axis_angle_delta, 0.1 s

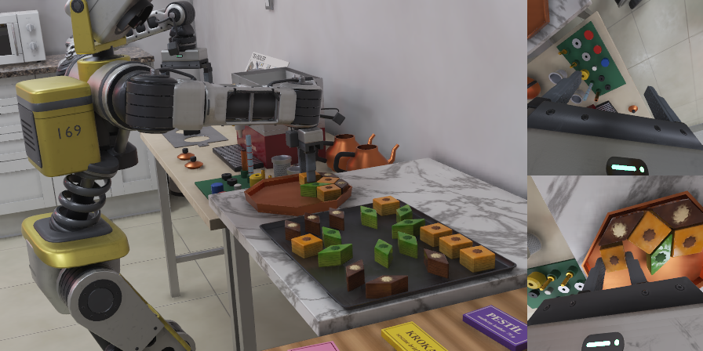R 508 14 36, 0 0 -100, -20 -98 0, 36. L 340 301 221, 0 0 -100, -59 81 0, 110. Base. Camera -363 -1350 528, 46 84 -29, 86 -50 -7

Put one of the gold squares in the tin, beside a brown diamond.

right position: 0.1 0.0 -0.4; gripper: 3.4
left position: 0.0 0.0 0.0
base: 0.0 0.0 0.0
